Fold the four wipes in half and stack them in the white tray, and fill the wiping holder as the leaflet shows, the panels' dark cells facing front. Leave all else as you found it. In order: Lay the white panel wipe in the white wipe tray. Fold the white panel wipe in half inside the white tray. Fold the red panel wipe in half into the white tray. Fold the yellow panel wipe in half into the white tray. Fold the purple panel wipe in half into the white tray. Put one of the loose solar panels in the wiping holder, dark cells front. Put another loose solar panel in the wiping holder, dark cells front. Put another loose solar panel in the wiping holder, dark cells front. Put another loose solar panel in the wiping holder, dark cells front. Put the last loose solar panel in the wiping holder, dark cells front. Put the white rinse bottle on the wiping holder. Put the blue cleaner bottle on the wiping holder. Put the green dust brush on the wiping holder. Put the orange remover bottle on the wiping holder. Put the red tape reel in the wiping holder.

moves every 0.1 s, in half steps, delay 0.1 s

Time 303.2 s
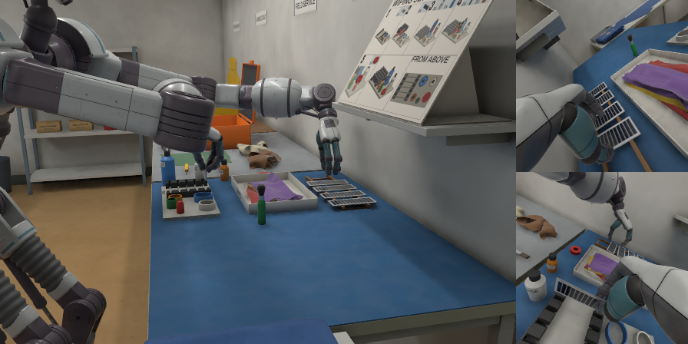C514 R458585619497599513598500519000t522547653i531565655m506566654e461532494 L559593639501600498487503599064t521484653i530400654m506400654e450534681

R496524502e489538501 L502522501
R500518500e488538498 L500518500
R500512500e488534498 L500512500
Re491522498 L500508500
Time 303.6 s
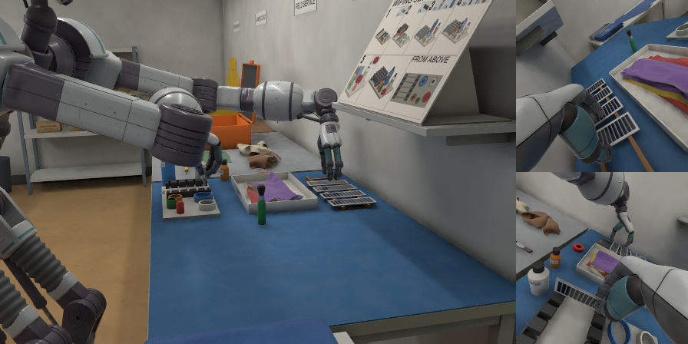C514 R457589619498599512598500519000t522547653i531565655m506566654e459540494 L560598639501600498487502599064t521484653i530400654m506400654e450535680

R500502500
hold
hold
hold
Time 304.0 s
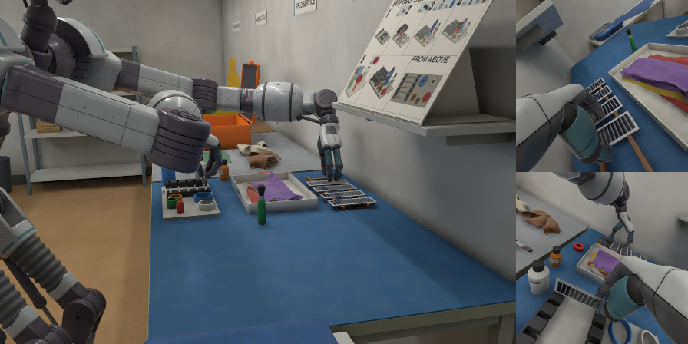C514 R457589619498599512598500519000t522547653i531565655m506566654e458541494 L560598639501600498487502599064t521484653i530400654m506399654e450535680

R501502498500500497500
R501502498501502496500
R500504497501502496500
R500506497501502496500
R501504496502504494500
